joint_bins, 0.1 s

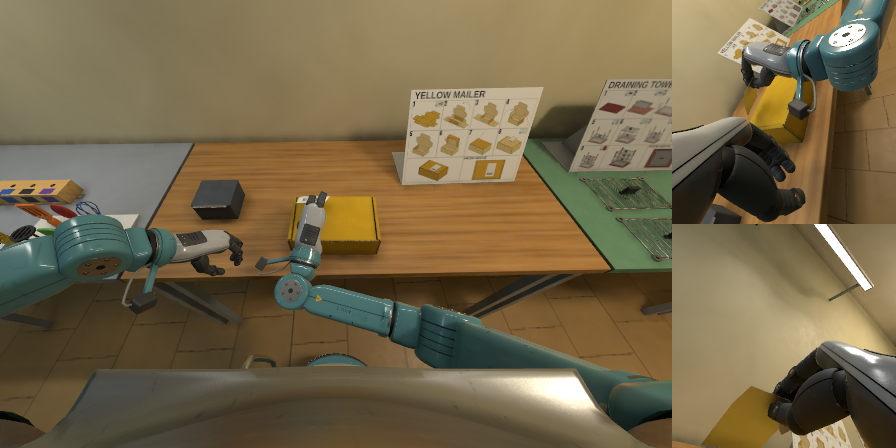R joints 31 -5 -76 78 -80 -89 108, 490 51 174, 93 -5 -37, 34 -33 88, 0, tips 15 41 123, 21 50 125, 4 52 124. L joints 13 76 -31 137 57 -48 11, 340 241 132, 0 0 -100, -71 71 0, 20, tips 15 -29 124, 21 -64 125, 4 -64 125. Torso joints 347. Base. Head 0 55. Camera 127 0 592, 58 0 -82, 0 -100 0

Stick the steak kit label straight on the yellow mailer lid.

132 139 122 138 135 123 128 0 128 128 128 128 128 128 128 128 128 151 103 121 115 139 106 104 38 128 125 128 128 132 128 128 132 128 128 128 128 128 128 128
